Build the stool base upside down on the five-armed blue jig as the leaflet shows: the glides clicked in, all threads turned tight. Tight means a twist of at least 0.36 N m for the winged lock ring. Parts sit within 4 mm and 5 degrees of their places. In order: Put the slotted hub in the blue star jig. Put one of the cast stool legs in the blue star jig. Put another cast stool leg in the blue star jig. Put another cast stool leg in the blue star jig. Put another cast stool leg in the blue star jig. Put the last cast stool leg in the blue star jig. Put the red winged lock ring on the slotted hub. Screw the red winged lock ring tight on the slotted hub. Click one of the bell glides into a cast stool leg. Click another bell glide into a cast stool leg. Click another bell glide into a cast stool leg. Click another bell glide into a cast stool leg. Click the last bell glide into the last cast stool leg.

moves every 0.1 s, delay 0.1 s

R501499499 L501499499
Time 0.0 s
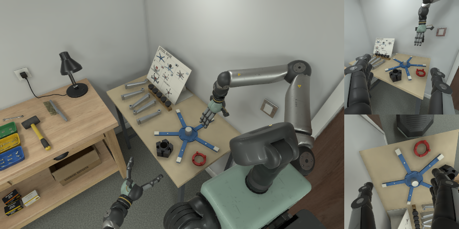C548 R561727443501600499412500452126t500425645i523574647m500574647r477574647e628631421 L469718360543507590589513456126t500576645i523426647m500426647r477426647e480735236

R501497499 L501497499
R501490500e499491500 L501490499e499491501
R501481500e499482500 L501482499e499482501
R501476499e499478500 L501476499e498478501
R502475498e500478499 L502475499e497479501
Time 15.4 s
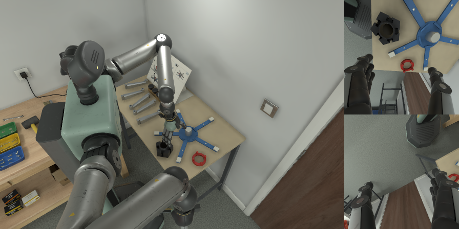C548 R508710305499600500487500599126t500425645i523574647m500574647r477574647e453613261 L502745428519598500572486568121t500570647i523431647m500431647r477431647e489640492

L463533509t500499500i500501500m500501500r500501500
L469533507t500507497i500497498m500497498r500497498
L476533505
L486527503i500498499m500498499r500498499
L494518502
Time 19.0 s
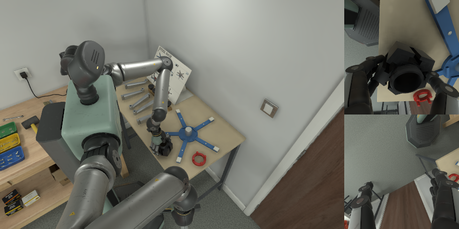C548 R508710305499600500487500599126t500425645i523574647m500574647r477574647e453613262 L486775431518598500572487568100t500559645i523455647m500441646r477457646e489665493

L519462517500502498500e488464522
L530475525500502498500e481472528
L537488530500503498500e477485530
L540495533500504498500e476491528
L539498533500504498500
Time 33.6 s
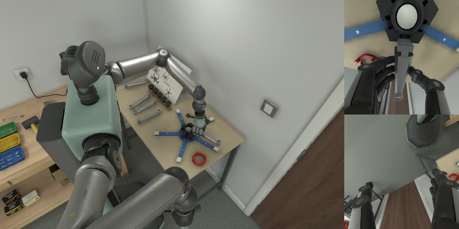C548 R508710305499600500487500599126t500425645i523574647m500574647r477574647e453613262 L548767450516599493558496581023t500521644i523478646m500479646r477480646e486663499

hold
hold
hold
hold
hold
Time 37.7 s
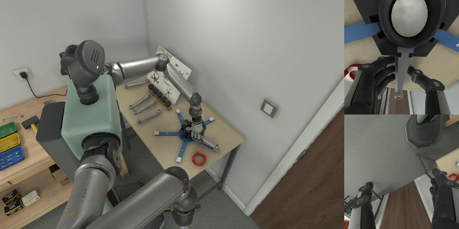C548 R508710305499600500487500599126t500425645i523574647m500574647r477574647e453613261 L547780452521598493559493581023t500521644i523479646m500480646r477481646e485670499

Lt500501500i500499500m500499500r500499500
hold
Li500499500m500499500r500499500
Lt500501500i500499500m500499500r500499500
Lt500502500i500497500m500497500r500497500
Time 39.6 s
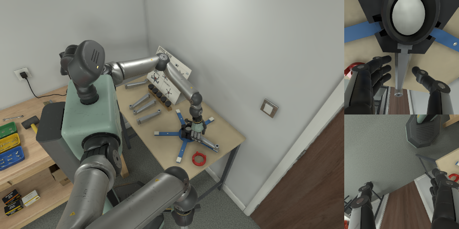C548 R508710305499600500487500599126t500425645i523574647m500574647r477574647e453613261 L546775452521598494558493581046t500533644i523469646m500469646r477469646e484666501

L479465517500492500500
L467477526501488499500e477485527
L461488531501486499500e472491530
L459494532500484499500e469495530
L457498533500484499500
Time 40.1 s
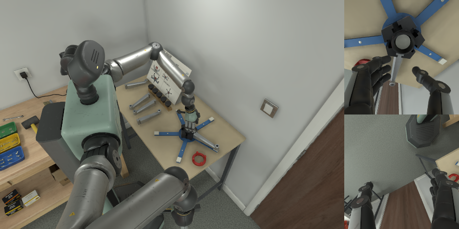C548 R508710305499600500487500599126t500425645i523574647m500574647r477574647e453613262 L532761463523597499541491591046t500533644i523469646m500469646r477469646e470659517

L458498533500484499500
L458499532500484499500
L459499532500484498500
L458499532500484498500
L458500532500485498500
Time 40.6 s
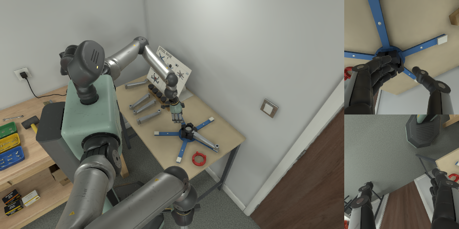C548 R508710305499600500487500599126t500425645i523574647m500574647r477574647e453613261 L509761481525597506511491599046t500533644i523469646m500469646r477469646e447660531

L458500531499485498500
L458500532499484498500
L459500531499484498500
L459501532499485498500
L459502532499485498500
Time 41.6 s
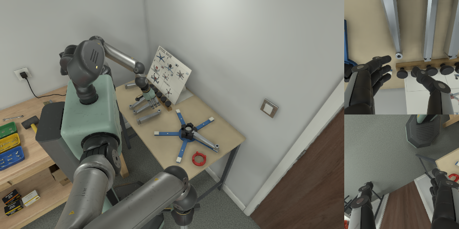C548 R508710306499600500487500599126t500425645i523574647m500574647r477574647e454613262 L464762517527595517453497588046t500533644i523469646m500469646r477469646e379662529

L467516525499488498500
L476525518499491498500
L487525510499495499500
L495519504500498500500
L499510500
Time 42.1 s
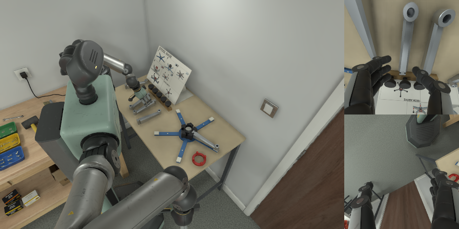C548 R508710306499600500487500599126t500425645i523574647m500574647r477574647e454613262 L451773527526595519439501579046t500533644i523469646m500469646r477469646e371662525

L499503499e504497503
Le503496502
L499499499
hold
hold
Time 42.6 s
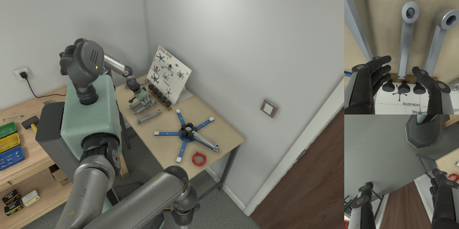C548 R508710306499600500487500599126t500425645i523574647m500574647r477574647e454613262 L451774527526595520439500579046t500533644i523469646m500469646r477469646e372661526

hold
hold
hold
L499499498
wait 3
L500506502e509497504
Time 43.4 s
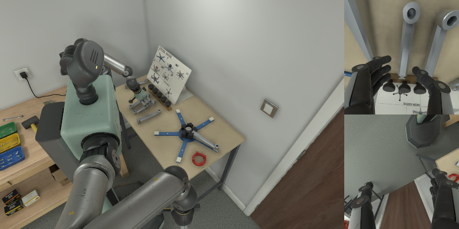C548 R508710306499600500487500599126t500425645i523574647m500574647r477574647e454613262 L451774527526595520439500579046t500533644i523469646m500469646r477469646e372661526

L501512503e517494509
L502517503e522496510
L502519503500500501500t500499500i500501500m500501500r500501500e523499512
L501516502t500495500i500505500m500505500r500504500e519501509
L501511501t500492500i500508500m500508500r500508500e514501506
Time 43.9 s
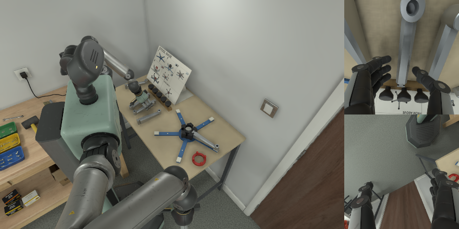C548 R508710306499600500487500599126t500425645i523574647m500574647r477574647e454613262 L452783529525595520439499579044t500532645i523470646m500470646r477470646e383659531

L500506500t500489500i500510500m500510500r500510500
L499501499t500489500i500511500m500511500r500511500
Lt500495500i500510500m500510500r500510500
Lt500495498i500500499m500500499r500500499
L499498500t500484493i500504497m500504497r500505497
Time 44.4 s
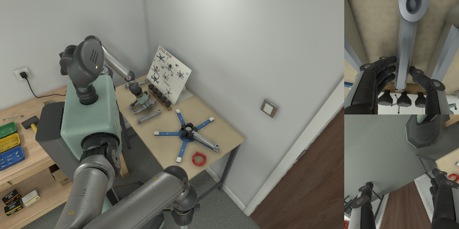C548 R508710306499600500487500599126t500425645i523574647m500574647r477574647e454613262 L452785529525595520439499579025t500524645i523481646m500481647r477480647e385660532

L499492500t500472486i500509495m500510495r500511495
L499483500t500473486i500512495m500513495r500514495
L498472499t500473487i500516495m500517495r500517495
L500462498
L506457494501502500500
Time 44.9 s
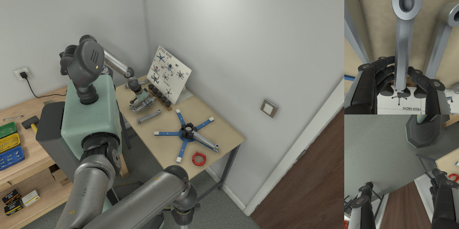C548 R508710306499600500487500599126t500425645i523574647m500574647r477574647e454613262 L452774529525595520439500579022t500520643i523480646m500480646r477479646e377656528

L513457488501505501500r500517494
L524470479501508502500
L534484471501510502500
L540493467501511502500
L539496467501511502500
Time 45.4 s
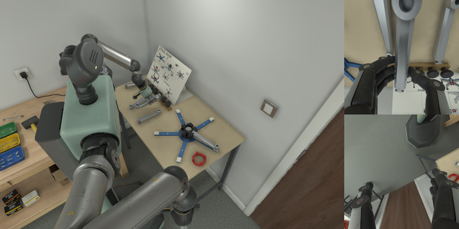C548 R508710306499600500487500599126t500425645i523574647m500574647r477574647e454613262 L467760517526595517452497587022t500520643i523480646m500480646r477479646e388658533

L537496464500512502500
L533497462500512501500
L530498459499512501500
L527499458498513501500e553507500
L526499456498513500500e552504498
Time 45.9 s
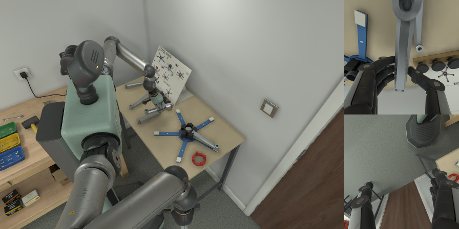C548 R508710306499600500487500599126t500425645i523574647m500574647r477574647e453613262 L485760495526596510473497596022t500520643i523480646m500480646r477479646e418664537

L523500456497512499500
L520502454496512499500
L518503455496512499500
L515506460497511499500
L512509469498508499500
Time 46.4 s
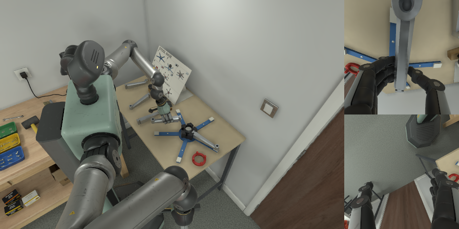C548 R508710305499600500487500599126t500425645i523574647m500574647r477574647e453613262 L497762471529596498495503600022t500520643i523480646m500480646r477479646e440669532

L508511480498505499500t500474488m500517493
L503511490499503499500
L500506497
L498501500
hold
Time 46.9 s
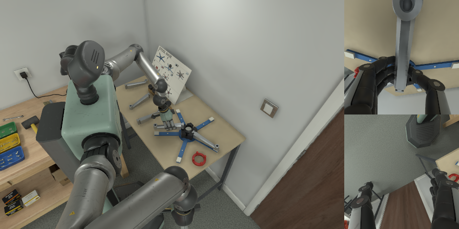C548 R508710305499600500487500599126t500425645i523574647m500574647r477574647e453613262 L500767465530595496501504600022t500520643i523481646m500480646r477479646e445673530

hold
hold
hold
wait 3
L499502501499501501500
L500505502499501503500
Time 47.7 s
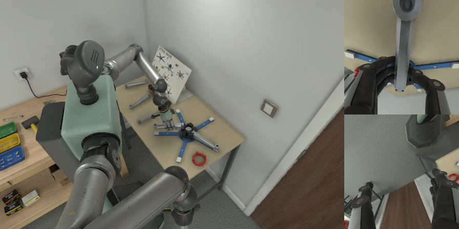C548 R508710305499600500487500599126t500425645i523574647m500574647r477574647e453613262 L500768465529596495501505600022t500520643i523481646m500480646r477479646e445673530

L500505502e504498500
L500504501
L500503500
L499503500
L500503500t500475489i500516494r500517494
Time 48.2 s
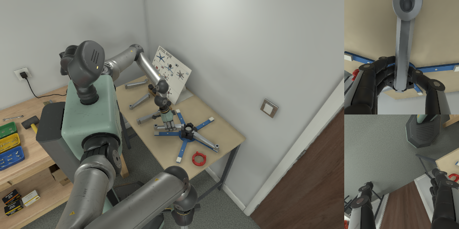C548 R508710305499600500487500599126t500425645i523574647m500574647r477574647e453613262 L500770466527596495501505600022t500520643i523481646m500480646r477479646e446673530

L500504500
L499505500
L499505500499500499500
hold
hold
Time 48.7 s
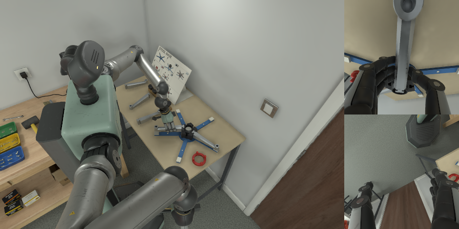C548 R508710305499600500487500599126t500425645i523574647m500574647r477574647e453613262 L500773466528596494501506600022t500521643i523481646m500480646r477480646e445674530

hold
L499499500
hold
L499503500501500501500
L499506500502500501500
L499509499
L499511500
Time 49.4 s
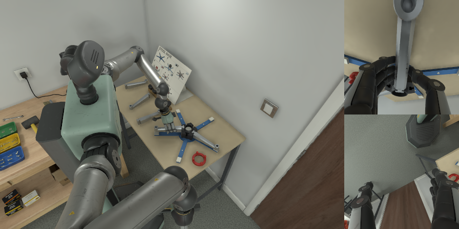C548 R508710305499600500487500599126t500425645i523574647m500574647r477574647e453613262 L501776466527596495501504600022t500521643i523481646m500480646r477480646e447676529

L499510500500500499500
L499508500
L499506500500500499500
L499505500500500499500t500480492i500512496m500512496r500513495
L499502500t500493498i500504499m500504499r500504499
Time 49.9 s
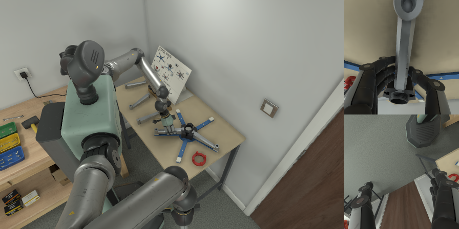C548 R508710305499600500487500599126t500425645i523574647m500574647r477574647e453613262 L500781466528596496502504600022t500521643i523481646m500480646r477480646e446679528

Lt500501500i500499500m500499500r500499500
hold
Li500499500m500499500r500499500
Lt500501500i500499500
Lt500503500i500497500m500497500r500497500
Lt500508500i500492500m500492500r500493500
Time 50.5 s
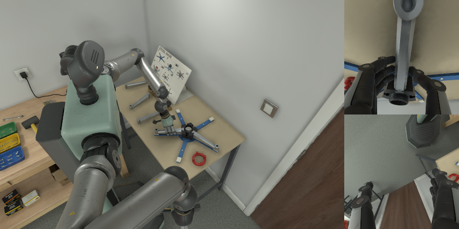C548 R508710305499600500487500599126t500425645i523574647m500574647r477574647e453613262 L501781466529596496502504600028t500524644i523478646m500478646r477477646e446679528

Lt500510500i500491500m500491500r500492500
Lt500507501
hold
Lr500499501
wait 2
L499490500t500501500i500499500m500499500r500499500
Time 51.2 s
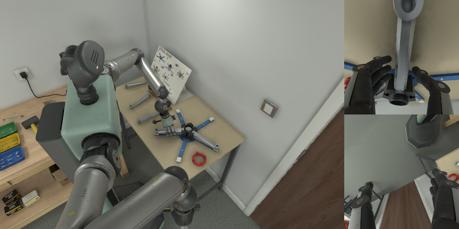C548 R508710305499600500487500599126t500425645i523574647m500574647r477574647e453613262 L500781466529596496502504600045t500533645i523469646m500469646r477469647e446679528

L498478501
L497465504500499500500
L495459510501497501500e495477507
L489465523502494502500e485477510
L484476537503491503500e473482512
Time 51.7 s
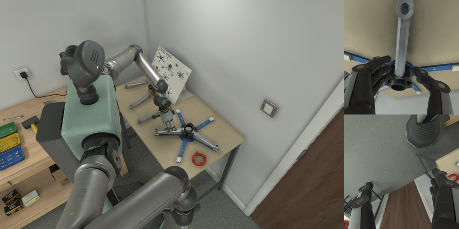C548 R508710305499600500487500599126t500425645i523574647m500574647r477574647e453613262 L499766469528596497499504600047t500533645i523469646m500468646r477468647e442669532

L481487545503489503500e465487512
L480494548503488503500e463490510
L478498548503488503500
L478498547503488503500
L476498545503488503500
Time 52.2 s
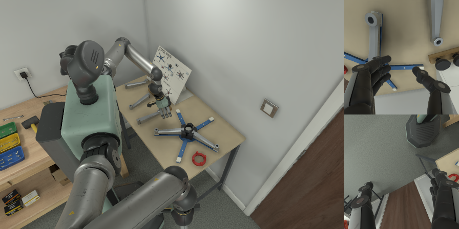C548 R508710306499600500487500599126t500425645i523574647m500574647r477574647e453613262 L488761494522597507477498597047t500533645i523469646m500468646r477468647e420664537

L474499544503488503500
L471499543503487503500
L468500541503487504500
L465501538503487504500
L463501537502487504500
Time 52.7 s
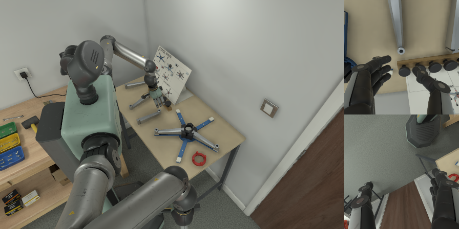C548 R508710306499600500487500599126t500425645i523574647m500574647r477574647e453613262 L473760518513598517455491589047t500533645i523469646m500468646r477468647e401661536

L461501535502487505500
L459502532502487505500
L459504531502487505500e473497493
L460507530502488505500
L467517524502490504500
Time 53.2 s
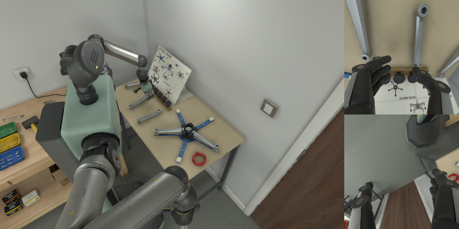C548 R508710306499600500487500599126t500425645i523574647m500574647r477574647e454613262 L450762537500598521436483575047t500533645i523469646m500468646r477468647e386658532

L475526518501492503500
L487525510
L495519503501499500500
L498510500
L499502499
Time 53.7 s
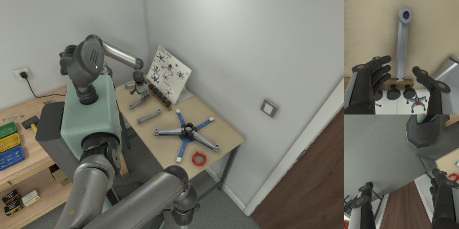C548 R508710306499600500487500599126t500425645i523574647m500574647r477574647e454613262 L441774544494597523430480568047t500533645i523469646m500468646r477468647e387659533

L499499498500500500500
hold
hold
hold
L500506501
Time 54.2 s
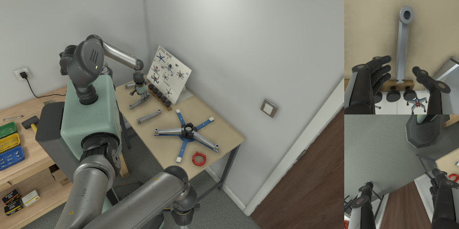C548 R508710306499600500487500599126t500425645i523574647m500574647r477574647e454613262 L441774544494597523430480568047t500533645i523469646m500468646r477468647e387659533

L500513502501500501500
L499518502
L499520502t500499500i500501500m500501500r500502500
L499517502t500495500i500505500m500505500r500506500
L499512501500500500500t500492500i500508500m500508500r500509500
